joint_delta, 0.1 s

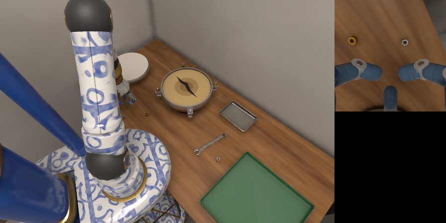R joints -62 31 19 124 -20 28 -42, 135 367 879, 0 0 -100, -75 66 0, 24, tips 0 -20 133, 17 10 133, -17 10 133. Torso joints 567. Base. Camera 172 -254 1642, 14 54 -83, 93 -35 -7

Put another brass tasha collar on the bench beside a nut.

R558470505468547561496500t500501500i499500500m500500500
